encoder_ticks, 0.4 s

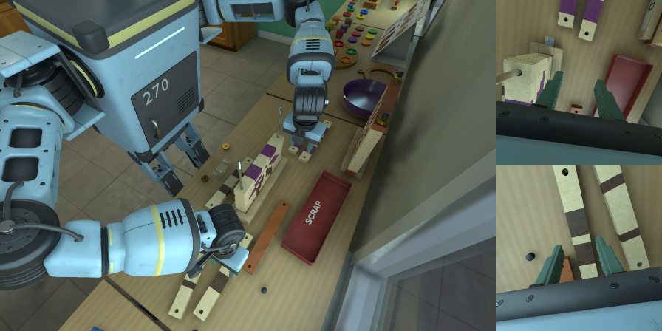R joints 102 44 -117 96 79 -72 -33, 463 -304 81, 0 -20 -98, -100 1 0, 48. L joints 112 18 -116 87 97 -78 -24, 489 120 169, 0 19 -98, 100 -1 0, 48. Torso joints 500. Base. Camera 600 -377 733, -31 49 -81, 86 51 -2
3203,2546,711,3145,2952,1226,1668,48,3319,2249,725,3042,3148,1164,1775,48,500,0,0,2048

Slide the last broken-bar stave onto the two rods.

3202,2545,711,3144,2952,1227,1667,48,3286,2362,685,3048,3085,1214,1682,48,501,0,0,2048
